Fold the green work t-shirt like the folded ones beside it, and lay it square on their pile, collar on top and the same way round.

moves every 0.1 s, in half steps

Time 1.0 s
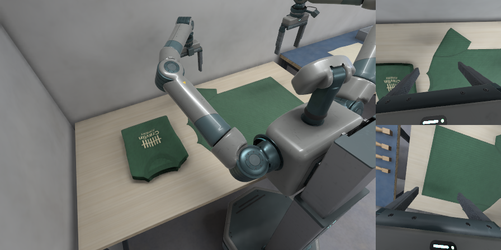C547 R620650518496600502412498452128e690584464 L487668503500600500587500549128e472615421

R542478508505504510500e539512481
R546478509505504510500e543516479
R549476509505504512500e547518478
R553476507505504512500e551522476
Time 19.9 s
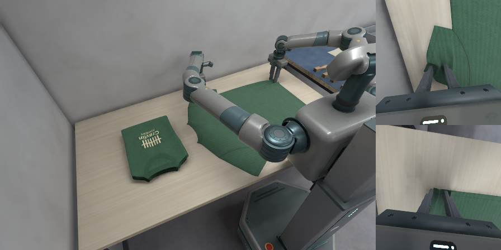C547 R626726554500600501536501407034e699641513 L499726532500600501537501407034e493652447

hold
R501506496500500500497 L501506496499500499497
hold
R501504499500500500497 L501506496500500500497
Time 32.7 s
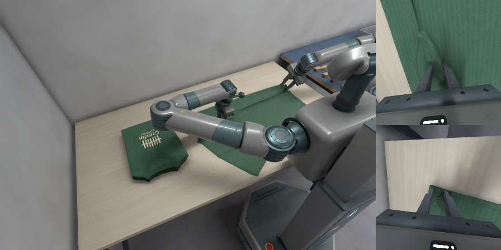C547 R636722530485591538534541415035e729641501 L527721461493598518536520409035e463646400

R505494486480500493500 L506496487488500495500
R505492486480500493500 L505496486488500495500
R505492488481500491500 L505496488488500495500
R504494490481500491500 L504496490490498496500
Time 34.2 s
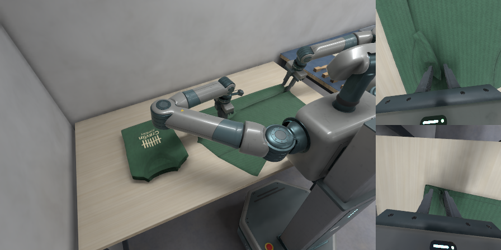C547 R637721527492597522536524410035e726637502 L528721458497600509537510408035e463645401

R505494483486500495500 L509502478494500497500
R507492477486500495500 L513502471494500497500
R510490471484498494500 L516502461494500497500
R511488467484500494500 L519502455494500497500
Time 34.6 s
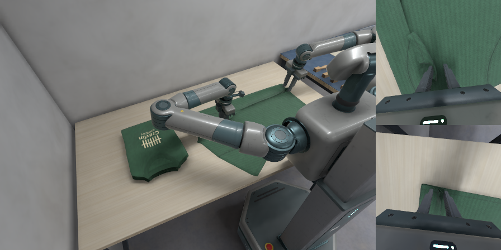C547 R638721525494599515536516408035e725636503 L529721454498600506537506407035e463645400

R512484465484500494500 L520502451494500497500
R512482465484500494500e496484499 L521500449493500499500
R512478465484500494500 L521496449493500499500
R512476468484500494500 L521490449494500497500e503492497
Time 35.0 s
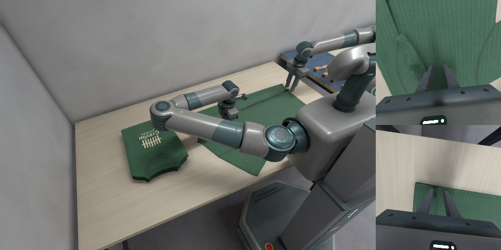C547 R640718519498600505537506407035e725634502 L533722446499600502537502407035e462646399

R511474470487500494500 L520482454494500497500e498482490
R511472472490500496500 L519474458e500480492
R510468474494500497500 L514464467
R510464477 L510456474
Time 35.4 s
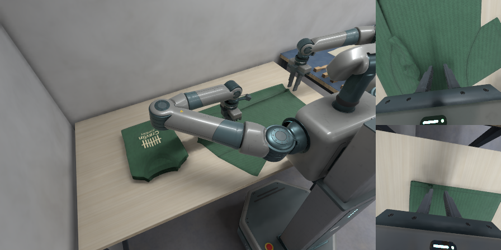C547 R642713514500600500537500407035e725632501 L536717439500600500537500407035e462643398

R509464481 L506450484
R506462484 L504448490
R505460488 L501446496
R504460490 L500446500
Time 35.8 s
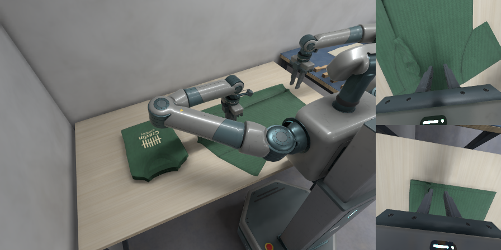C547 R643707512500600500537500407035e726629500 L536709438500600500537500407035e463638396

R504464490 L500452503
R504468493 L499458504
R503474494 L499466504
R501480496 L499474501
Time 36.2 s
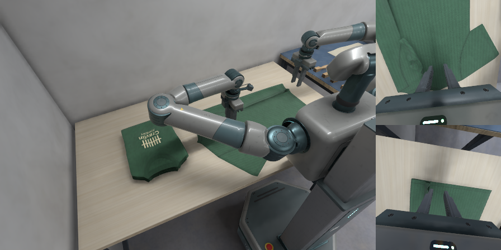C547 R643702511500600500537500407035e727627499 L536703439500600500537500407035e463635395

hold
L500492500
hold
hold
hold
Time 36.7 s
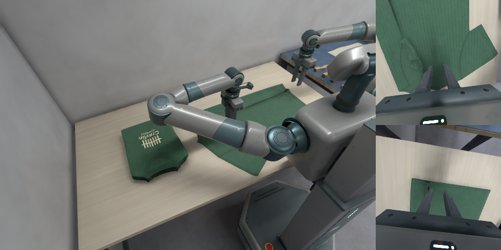C547 R643701511500600500537500407035e727627499 L536701439500600500537500407035e463634395

B499500500
B493500500
B482500500
B468500500
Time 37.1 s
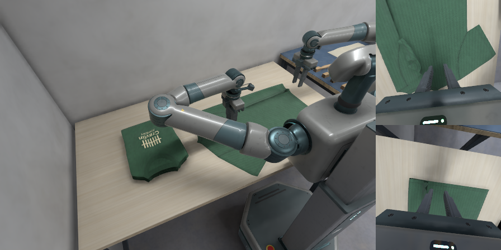C547 R645702507500600499537499407035e728627496 L537702435500600499537499407035e464634392

B456500500
B446500500
B440500500
B437500500
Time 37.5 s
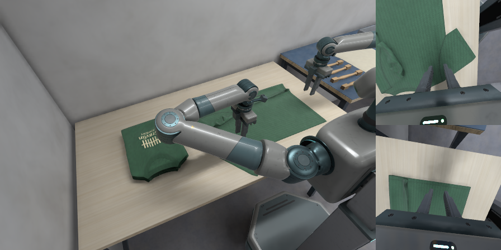C547 R654701485500600500537500407035e737627475 L546701412500600500537500407035e472634372

B437500500
B439500500
B445500500
B454500500
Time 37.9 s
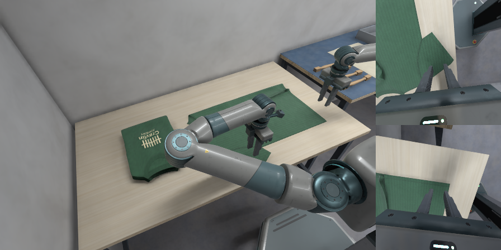C547 R663701461500600500537500407035e746627451 L555701389500600500537500407035e482634348

B465500500
B478500500
B491500500
hold
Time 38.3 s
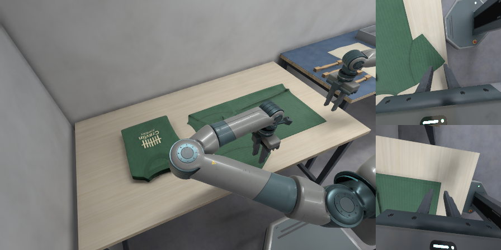C547 R666701454500600500537500407035e749627442 L558701382500600500537500407035e486634338

hold
hold
hold
hold
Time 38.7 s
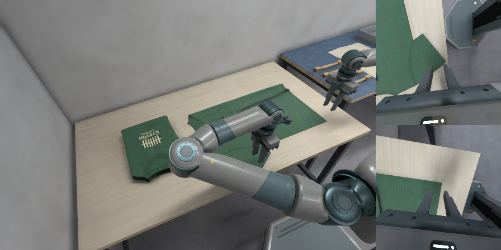C547 R666701454500600500537500407035e750627442 L558701382500600500537500407035e486634339

hold
hold
R500506500500500500509 L501506499500500500509
R500512500 L500512497
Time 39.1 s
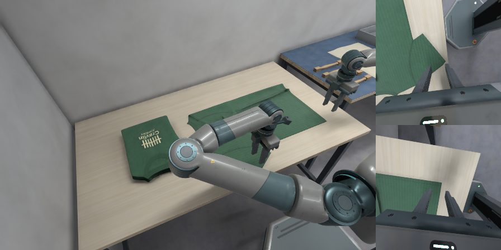C547 R666702454500600500537500407044e750627442 L558702382500600500537500407044e486634338

R500524500 L500524497
R501536501 L498536496
R500544503 L497544497
R500546503 L497546497
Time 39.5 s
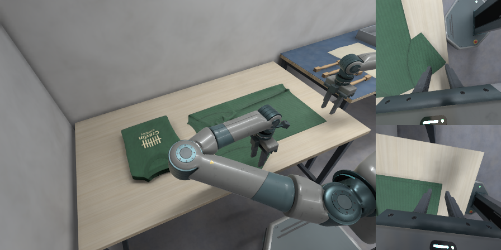C547 R666707455500600499537499407044e749630443 L558707382500600500537500407044e485637339

R500546503 L497546497
R500546500 L500546497
R500546500 L500546497
R500546500e492518509 L500546497
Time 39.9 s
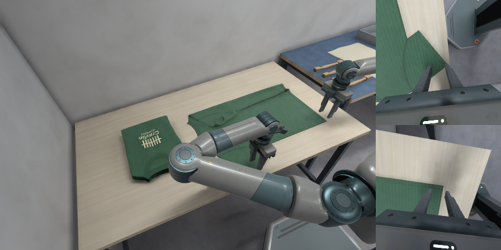C547 R666715455500600500537500407044e749634444 L558715382500600500537500407044e484642340

R500546500 L500546497
R500544500 L500544497
R501538499 L500538497
R501528499 L501528499
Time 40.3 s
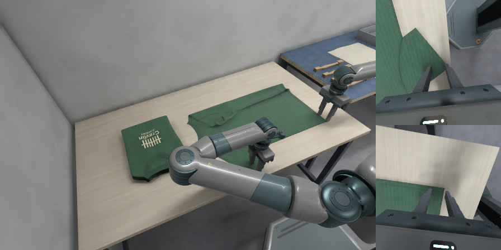C547 R666722456500600499537499407044e748636445 L557722382500600500537500407044e484646340

R501516499 L501516499
hold
hold
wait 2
R501502499 L501504499
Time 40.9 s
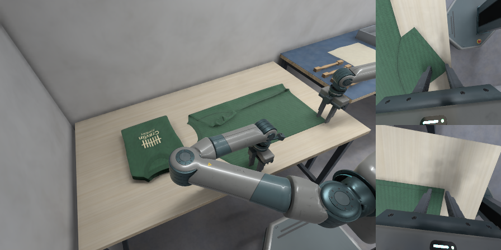C547 R666724456500600500537500407044e748638446 L557724382500600500537500407044e484648341

R501506499 L501508499
R500510497 L501512499
R499510499 L500512500
R499510499 L500510500
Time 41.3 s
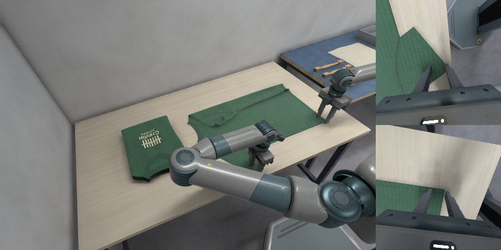C547 R666725456500600500537500407044e748638446 L558726382500600500537500407044e484649341

R500508500
R501506499 L499504499
R501504499500500500500
hold
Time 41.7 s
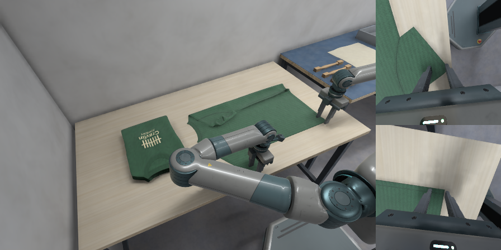C547 R666726456500600500537500407044e748639446 L557726382500600500537500407044e484649341

hold
R501504499500500500497 L500504500500500500497
R500504500
R499504501499500499497 L499502501500500500497
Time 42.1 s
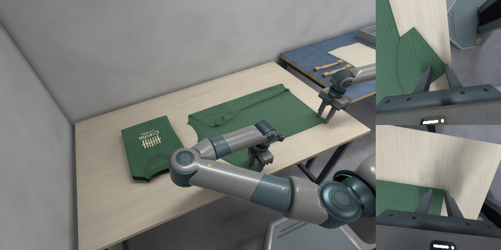C547 R666726456500600501537501407041e748639446 L557726382500600500537500407041e484649341

L497502503
R497504503497500500497 L497502506500500500497
R499504504
R499504504499500501497 L497504506500500500497
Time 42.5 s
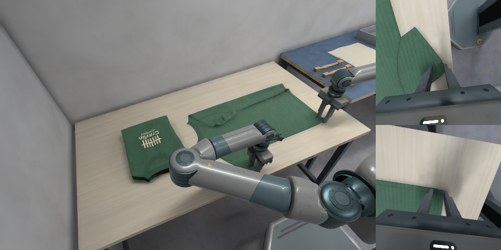C547 R665726456500600500537500407034e747639446 L557726383500600500537500407035e484649341

R499504504 L497504506
R499504504499500499497 L497502506500500500497
R499504504 L497502506
R497504503499500499497 L497502506501500501497
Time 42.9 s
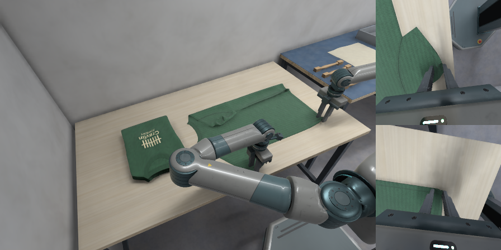C547 R665726457500600500537500407028e747639446 L557726384501600500537500407029e484649341

R499504504 L497504506
R499504504500500500497 L496504504501500501497
R497504506 L496502504
R499504504500500500497 L496502504500500500497
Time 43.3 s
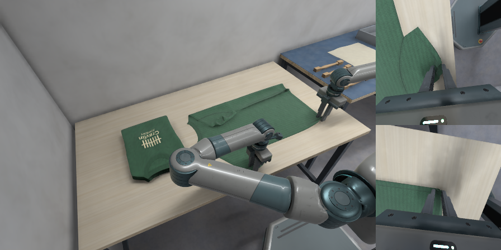C547 R665726458500600500537500407021e746639447 L556726384500600500537500407024e484649341

R497504506 L497504506
R499504504500500500497 L497504506500500500497
R499504504 L497502506
R497504503500500500497 L497502506499500501497
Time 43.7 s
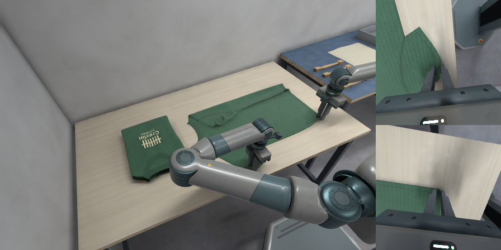C547 R664726459500600501537500407014e746639447 L556726385501600500536500407018e484649341

hold
R499504501500500500497 L499504501500500500497
hold
R501502499500500500497 L500502500500500500497
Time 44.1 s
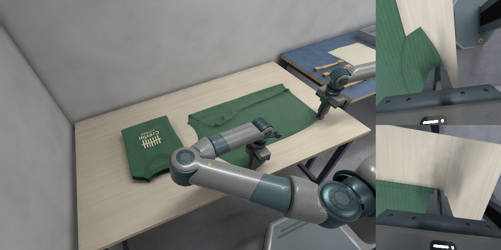C547 R664726460500600501537501407008e746639447 L556726386500600500536500407012e484649341

hold
L500504500500500500497
hold
L500502497
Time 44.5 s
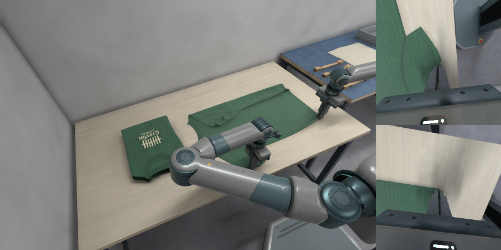C547 R664726460500600501537501407004e746639447 L556726386501600500536500407005e484649341

R501504499499500499508
hold
hold
hold
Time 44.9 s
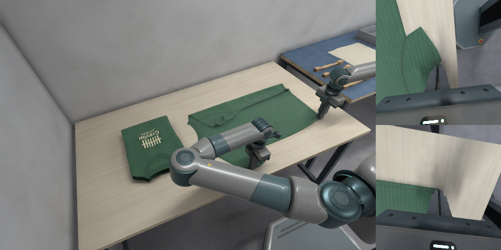C547 R664726460500600500537500407005e745639447 L556726386501600500536500407005e484649341

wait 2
R500500500499500501490 L500496500
R500498500 L497488503
R499494501 L496476507
R500488503 L495464512
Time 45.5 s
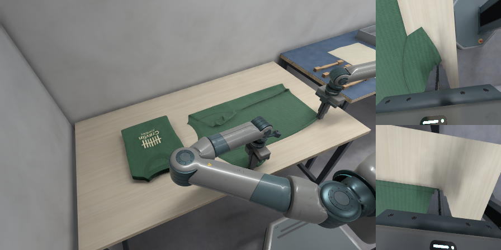C547 R664726460500600500537500407004e746639447 L555724387501600500536500407005e484649341

R499484504 L494452516
R497480506 L493444520
R496476510 L490436529
R495474512 L486430536
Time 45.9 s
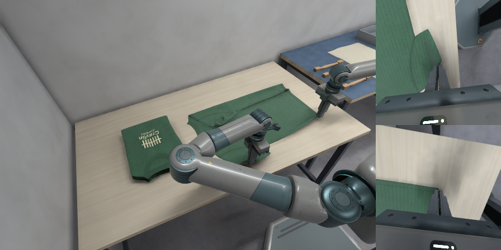C547 R663723461500600500537500407004e746638447 L554716390501600500536500407005e485644341

R494472516497500497500 L483426543499500501500
R492472517493500496500 L480422549497500500500
R493472520488500495500 L478424558494500497500e517460526
R490472523488500495500 L475426564494498497500
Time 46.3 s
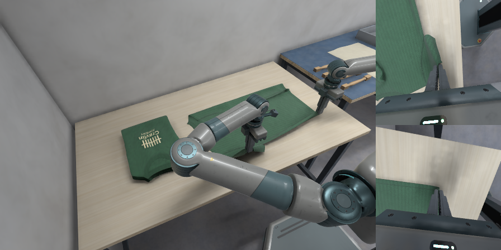C547 R662719464501600496537496407004e743636448 L551704398501600498536498407005e486639344

R489474525487500494500 L474432568493500499500
R489476525487500494500 L471438571493500499500
R490480526487500494500 L470446575493500499500
R489482528486500495500 L469454577494500497500
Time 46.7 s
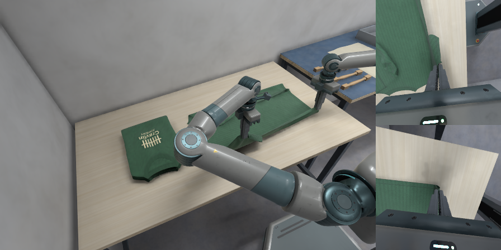C547 R660715469505599489536488408004e737635450 L547694410502600494537493407005e490634350

R489484528486500495500 L468462581494500497500
R487486529486500495500e453498517 L466470583494500497500e530488554
R487490529488500495500e450500517 L466478583494500497500
R489492530487500494500e447502517 L465486584494500497500
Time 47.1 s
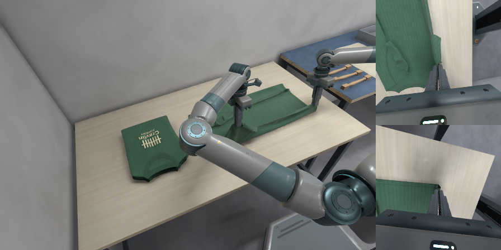C547 R658713474507598480536479409004e731634452 L541689423504599490536489408005e494632358

R489496530487500494500e447508517 L465496584496500499500
R489498530487500494500e444510517 L465504584494500500500
R487502529487500494500 L466514583494500500500
R489504528487500494500 L468520581494500500500
